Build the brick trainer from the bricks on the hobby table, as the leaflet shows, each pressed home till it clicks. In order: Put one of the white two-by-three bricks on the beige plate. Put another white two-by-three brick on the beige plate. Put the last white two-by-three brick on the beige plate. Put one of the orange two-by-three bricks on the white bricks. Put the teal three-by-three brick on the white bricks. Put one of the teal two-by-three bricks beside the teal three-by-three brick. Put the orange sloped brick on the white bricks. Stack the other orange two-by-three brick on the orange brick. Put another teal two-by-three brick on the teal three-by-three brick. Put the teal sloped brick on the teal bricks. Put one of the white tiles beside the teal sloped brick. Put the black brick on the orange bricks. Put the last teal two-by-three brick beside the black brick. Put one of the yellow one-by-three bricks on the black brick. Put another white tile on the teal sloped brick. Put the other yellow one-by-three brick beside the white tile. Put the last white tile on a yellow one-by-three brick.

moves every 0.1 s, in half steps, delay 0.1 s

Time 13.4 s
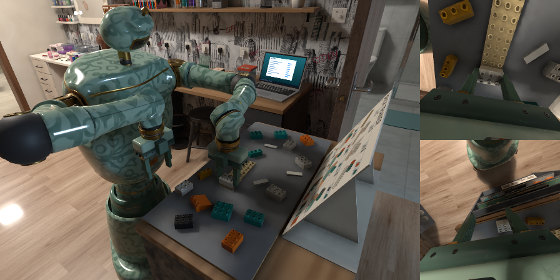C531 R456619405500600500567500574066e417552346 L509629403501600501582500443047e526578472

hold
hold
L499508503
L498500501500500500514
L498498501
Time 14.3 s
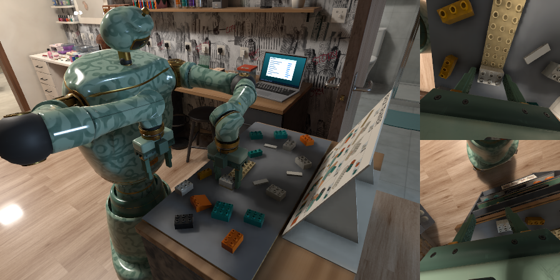C531 R456619405500600500567500574066e417553346 L509629403501600501582500443061e527577472

L505454498500502500500e498478496
L516430493500506500500
L530420489500510500505
L553424481500510500500
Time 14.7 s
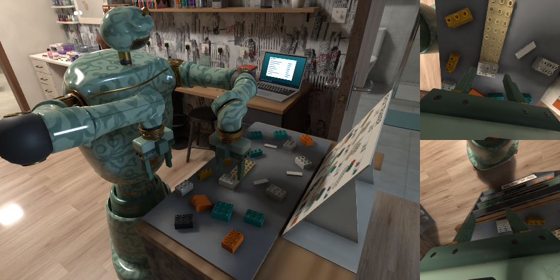C531 R456619405500600500567500574066e417552346 L513614401500600501579500439061e526570471

L570442475500510500500
L584464467500512500500
L591488464500512500500
L589516464497512499500
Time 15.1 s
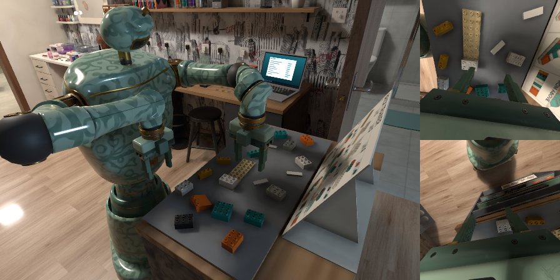C531 R456619405500600500567500574066e417552346 L529608395499600501575501433066e521567465

L583540470497510497500
L564558480498508496500
L543564488498506496500
L521548493498504496500
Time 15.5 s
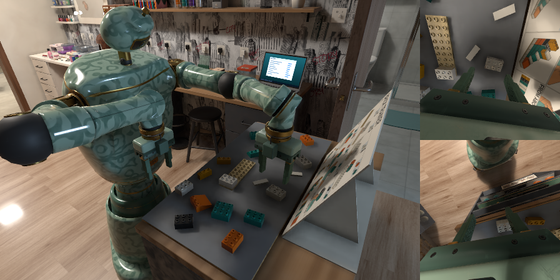C531 R456619405500600500567500574066e417552346 L542619391499600501570501429066e513572456

L507526497
L501508497
hold
L500500500500500500500
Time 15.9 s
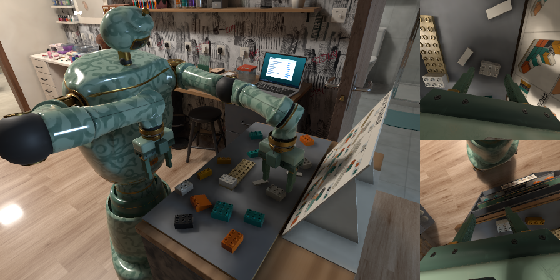C531 R456619405500600500567500574066e417552346 L543622390500600500570500428066e513574455

hold
hold
hold
L496520502
L497540503
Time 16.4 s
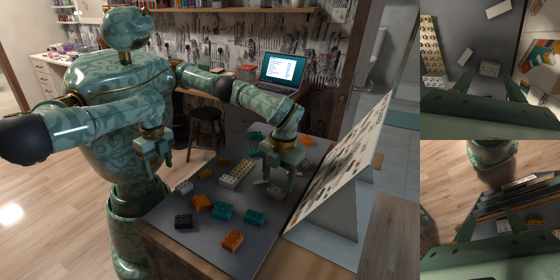C531 R456619405500600500567500574066e417552346 L543622390500600500570500428066e513574456

L497544503500498500500
L501532502
L498518501
L498508501
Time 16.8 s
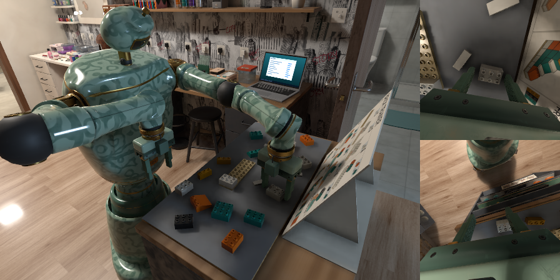C531 R456619405500600500567500574066e417553346 L543631390500600500571500429066e513579456

hold
hold
L500500500500500500460
L500500500500500500460
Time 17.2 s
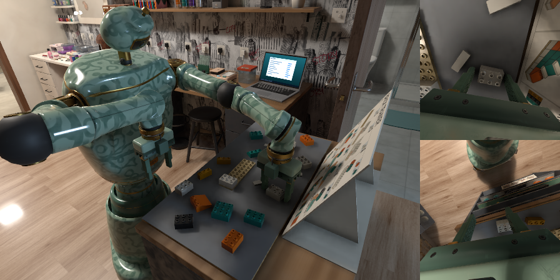C531 R456619405500600500567500574066e417553346 L543631390500600500571500429066e513579456

L498498501500500500460
L498498501500500500490
L499494503500500500490
L497476503500500500490
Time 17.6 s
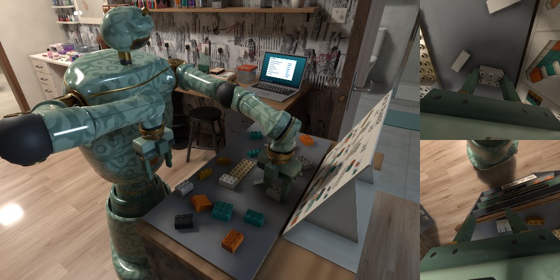C531 R456619405500600500567500574066e417553346 L543631390500600500571500429047e513579456

L490456507500498500500
L471446519500494500500
L448444536500490500500e556480561
L432460550501486502500e557480573
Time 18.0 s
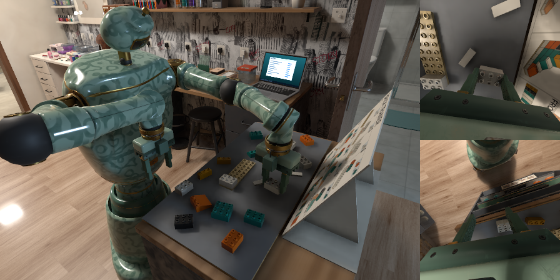C531 R456619405500600500567500574066e417553345 L539623393501600500573499431047e521576464

L421478559502484504500
L416498562502486504500
L418512561502486504500
L430530553503488503500
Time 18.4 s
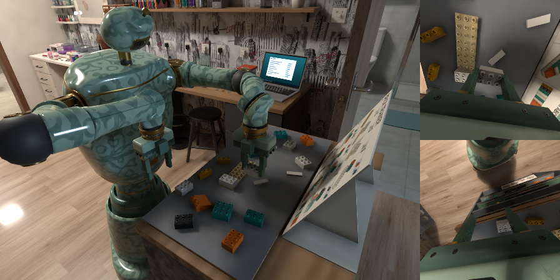C531 R456619405500600500567500574066e417553345 L523619404502600499579498439047e530573477

L445540540503492503500
L470534522502496504500
L489520509
L496508502
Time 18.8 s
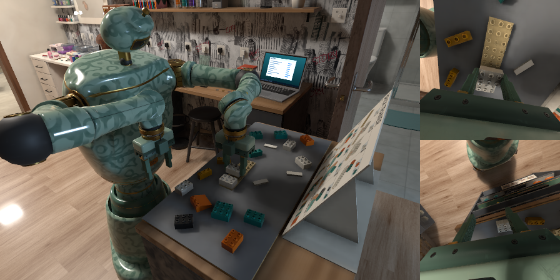C531 R456619405500600500567500574066e417553345 L515626411500600500582500443047e531576481

hold
hold
hold
hold
L497508497501500497500
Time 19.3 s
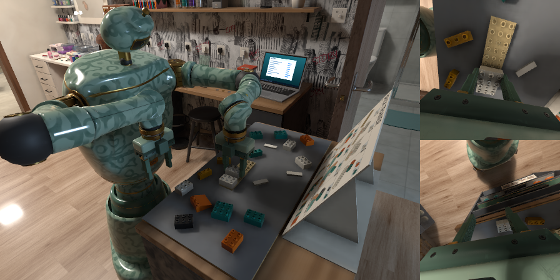C531 R456619405500600500567500574066e417553346 L514626411500600500582500443047e531576481

L494514492
L494512492
L497506493
L495502498
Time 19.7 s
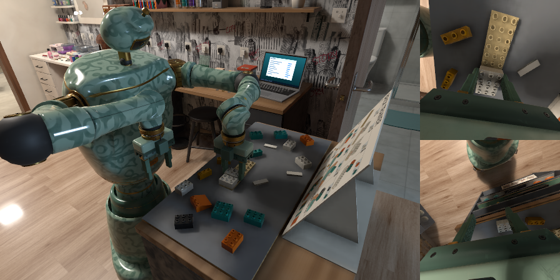C531 R456619405500600500567500574066e417553346 L513629409501600501582500443047e530578479

hold
L500500500
L506504499
L504514500
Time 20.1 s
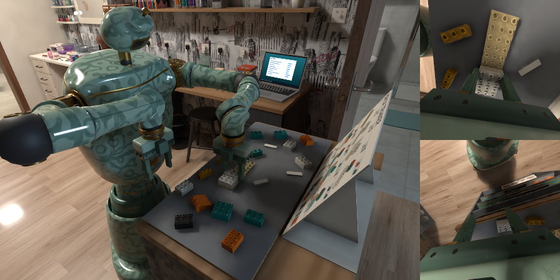C531 R456619405500600500567500574066e417553346 L513629409500600501582500443047e530578479

L501524502
L499524503
hold
hold
hold
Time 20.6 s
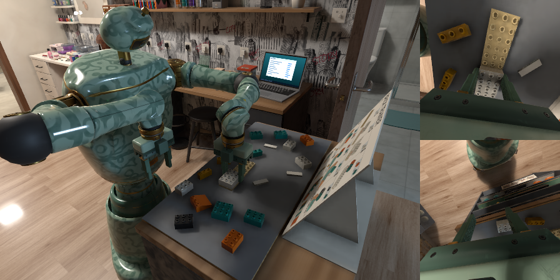C531 R456619405500600500567500574066e417553345 L513630409501600500582499443047e530579479

L501510502
L500502500500500500514
L498500501
L498496501
hold
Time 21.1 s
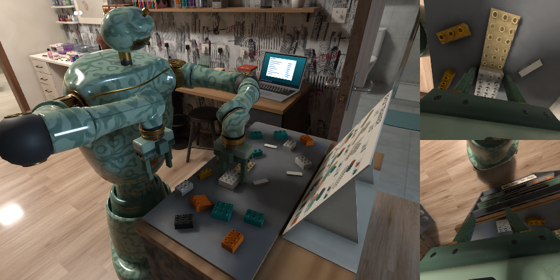C531 R456619405500600500567500574066e417553345 L513630409501600500582499443061e530579479

L500494500
L503476501500502500500
L505450502500506500500
L518424505500514500500
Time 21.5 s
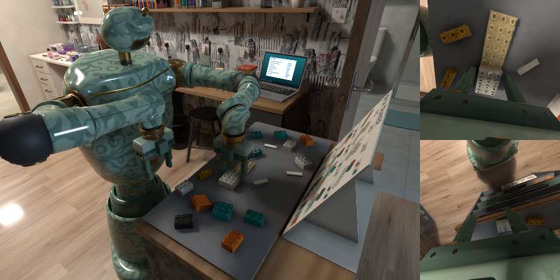C531 R456619405500600500567500574066e417553345 L514625409501600500581499442061e531575479

L535414510500522500505
L557420516500526500500
L575434521500526500500
L590456525500524500500
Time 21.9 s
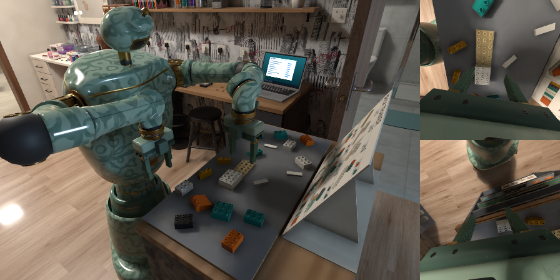C531 R456619405500600500567500574066e417553345 L527608413501600499568499427066e532567483

L598476528500524500500e511510524
L601496529502526499500e509524516
L602508527502526499500
L600518528500526500500
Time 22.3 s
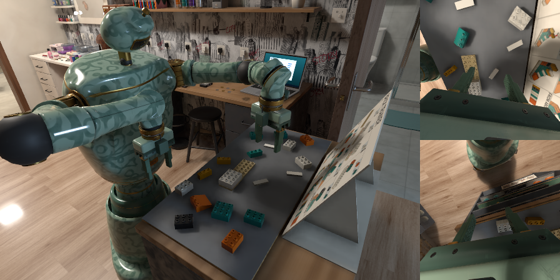C531 R456619405500600500567500574066e417553345 L546607418500600500555500417066e534570487

L598526528499524498500
L597536527499524498500
L594544524501524497500
L578554522501522497500
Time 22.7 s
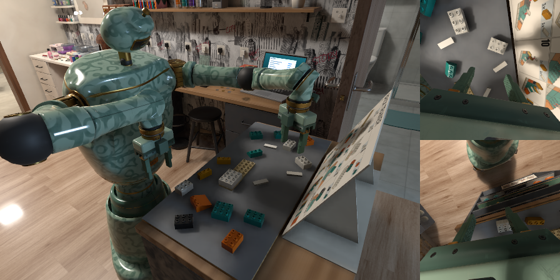C531 R456619405500600500567500574066e417553345 L566613424499600500540500408066e533576485

L561556519501516497500
L535540510498508496500
L512522501
hold
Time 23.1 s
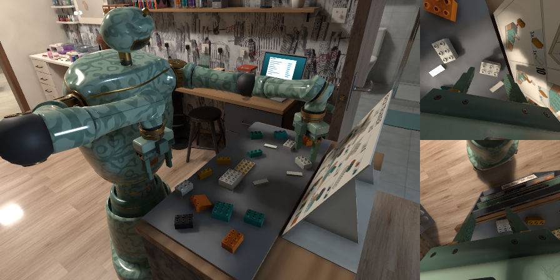C531 R456619405500600500567500574066e417553345 L574622426500600500533500405066e533580484

hold
L500500500
hold
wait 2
L498520501
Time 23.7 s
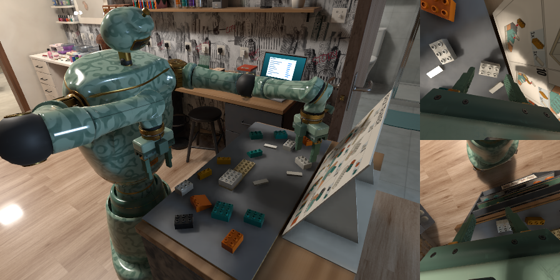C531 R456619405500600500567500574066e417553345 L574622426500600500533500406066e533581484

L497538503
L499542503
L499530503500498500500
L498518501
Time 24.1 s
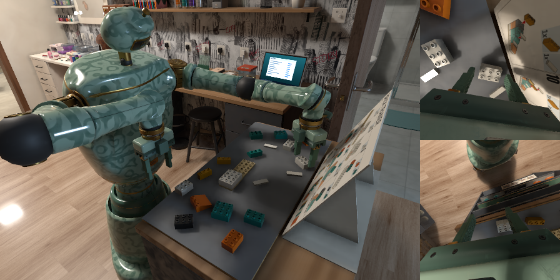C531 R456619405500600500567500574066e417553345 L574629426500600500533500406066e532585485

L498510501
hold
hold
L500498500500500500460
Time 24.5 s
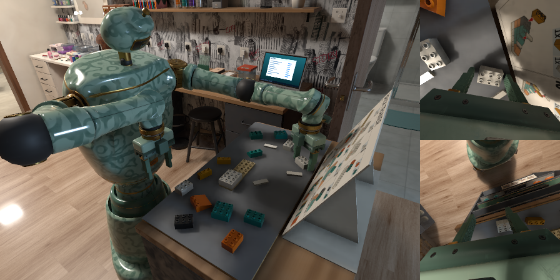C531 R456619405500600500567500574066e417553345 L574631426500600500534500406066e532586485

L500498500500500500460
L498498501500500500460
L498498501500500500490
L498494501500500500490
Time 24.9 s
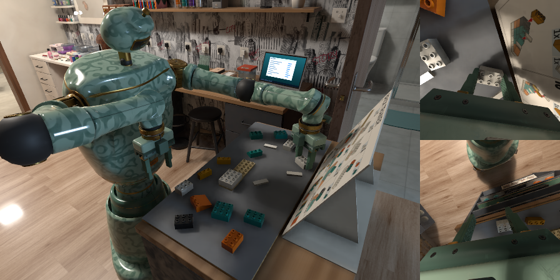C531 R456619405500600500567500574066e417553345 L574631426500600500534500406047e532586485

L491474500500498500490
L479452496500492500500
L448444492500482500500
L415448487501470502500
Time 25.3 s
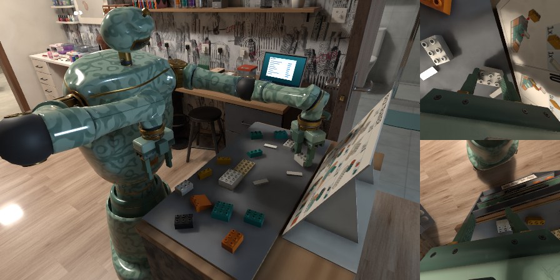C531 R456619405500600500567500574066e417553345 L571625426501600500538500407047e534583487

L395464486501466502500
L387478483501464502500
L385492483502464504500
L383498482502464504500
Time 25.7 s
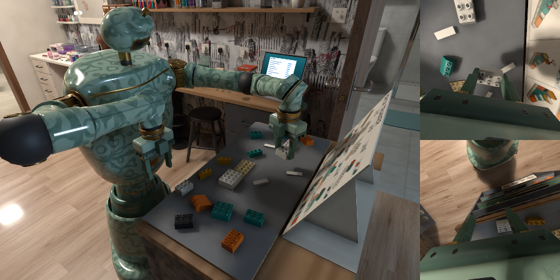C531 R456619405500600500567500574066e417553345 L550618422502600500559499419047e535579491

L383506484500464504500
L386514485499464503500
L399530486501468502500
L418538488501476502500
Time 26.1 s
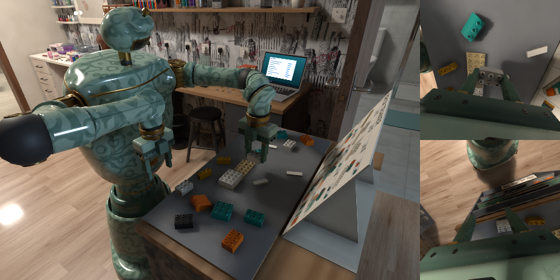C531 R456619405500600500567500574066e417553345 L527620419501600500577499436047e535577489

L450534492
L481518497
hold
L500500500500498500500
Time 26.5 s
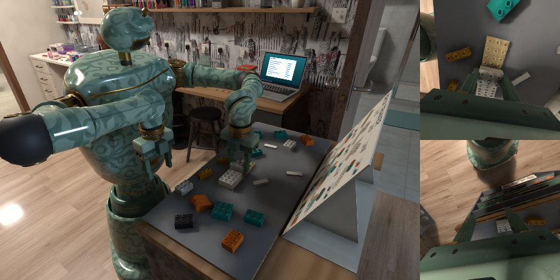C531 R456619405500600500567500574066e417553345 L519626417500600500582500443047e534579487

L500500500
L500500500500500500500
hold
hold
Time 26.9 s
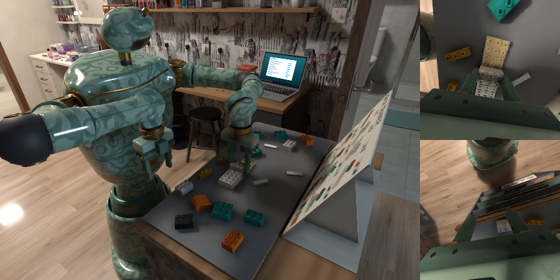C531 R456619405500600500567500574066e417553345 L519626417500600500582500443047e534579487

L497506497
L495514494
L494514492
L495508494
L495502498
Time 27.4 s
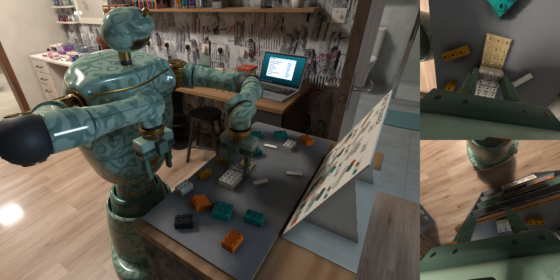C531 R456619405500600500567500574066e417553345 L518629416500600500582500443047e533581486

hold
L500502500
L504504498
L502514499
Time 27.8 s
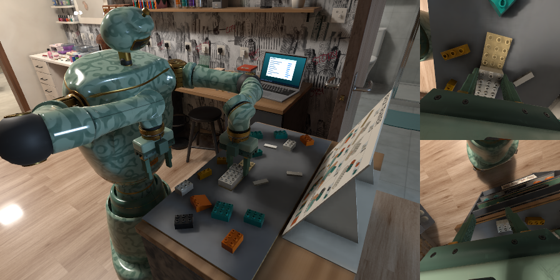C531 R456619405500600500567500574066e417553345 L518629416500600500582500443047e533581485

L500524500
L501524502
L501520502
hold
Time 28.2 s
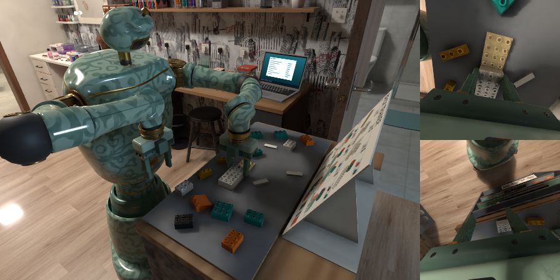C531 R456619405500600500567500574066e417553345 L518630416500600500582500443047e533582486

hold
L500510500
L498500501500500500514
L498498501
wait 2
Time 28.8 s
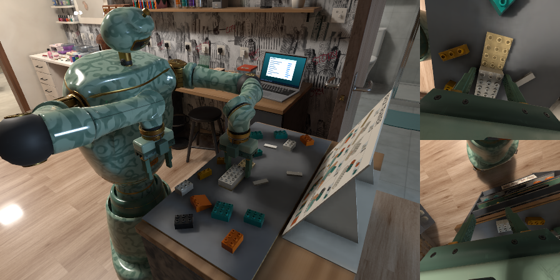C531 R456619405500600500567500574066e417553345 L518630416500600500582500443061e533581486

R500498500 L500494500
R514492496 L503476503500494500500
R529484491 L507456506500486500500
R552490483 L516444512500474500500
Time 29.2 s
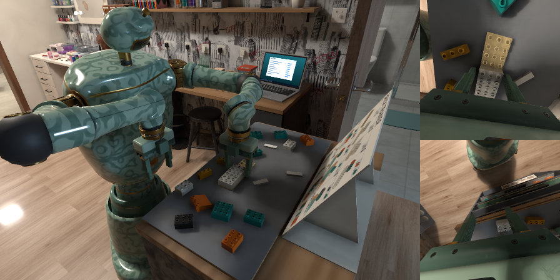C531 R458618405500600500567500574066e417552346 L518627416500600500584500445061e534578486

R565504480 L528446518500466500505
R565522480 L537454525500462500500
R556530484 L544462529500462500500
R533526490497500499500 L548470533500462500500
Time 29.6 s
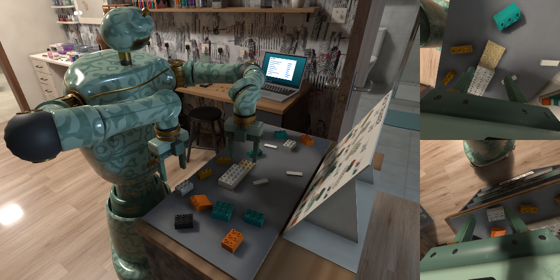C531 R472621400499600500567500574066e423554348 L525616421500600499595500470066e535569492

R512516497 L549476537502462499500
R501508502 L552484538502462499500
L551488536500462500500
R498500501 L554492537500462500500
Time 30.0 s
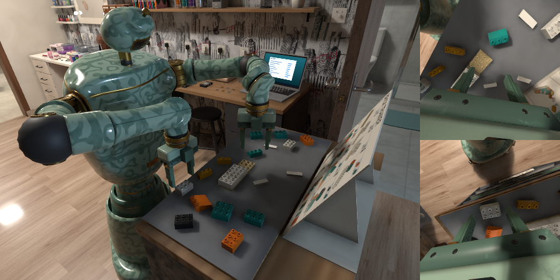C531 R474623400500600499567501574066e425555348 L536612428500600500600500498066e537565500

L554496537500462500500
L552498538500462500500
L552500538502462499500
L554504537502462499500
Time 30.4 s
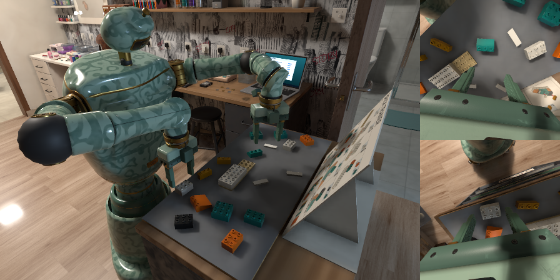C531 R474623400500600499567501574066e425555348 L546611435500600500598500522066e538564507

L554506537500462500500
L552508538500464500500
L552508538499464498500
L551510536501462497500
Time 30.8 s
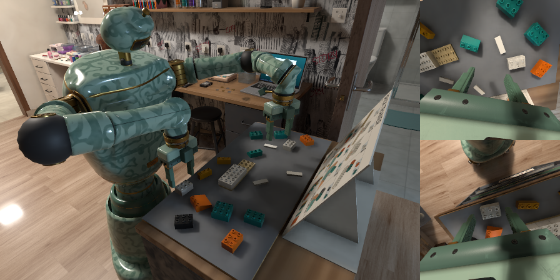C531 R474623400500600499567501574066e425555348 L559613444500600500586500550066e538564513

L551512536502462499500
L552514538500462500500
L551516536499464498500
L546520534499472498500
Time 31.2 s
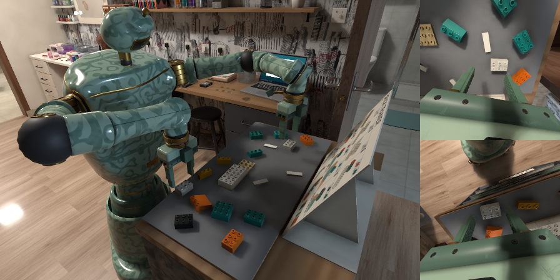C531 R474623400500600499567501574066e425555348 L568616450500600500572500570066e538566516

L539520529500480500500
L523514518500490500500
hold
hold
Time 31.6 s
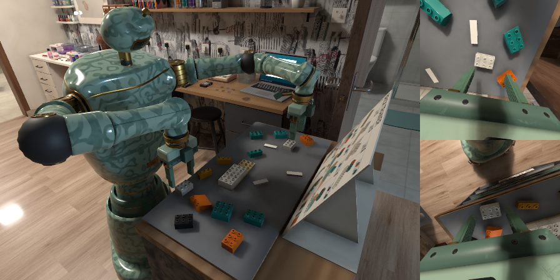C531 R474623400500600499567501574066e425555348 L575619455499600500563500578066e538568517

hold
R503518497
R506534495502502499500
R505538496
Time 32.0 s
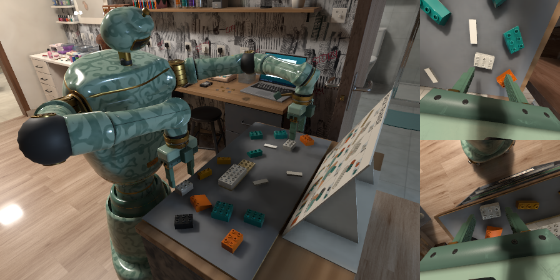C531 R474627399500600500568500574066e425557348 L575619455500600500563500578066e538568517

R502530499
R500518500
R498510501
hold
